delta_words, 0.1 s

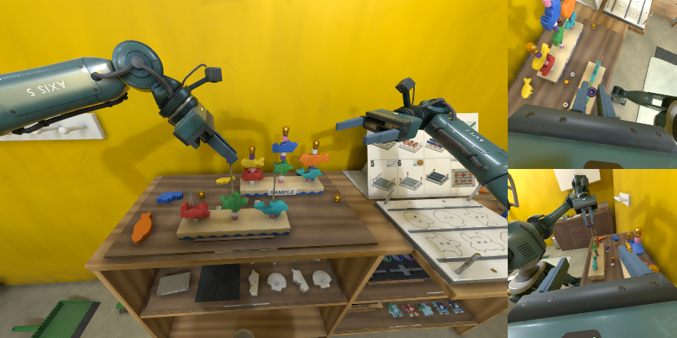R 246 138 404, -97 15 -19, -19 0 98, 91. L -51 166 337, 60 78 14, 22 0 -97, 17. Base. Camera 409, 0 52 86, 100 0 0

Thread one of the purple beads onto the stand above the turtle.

L down 3 close 3
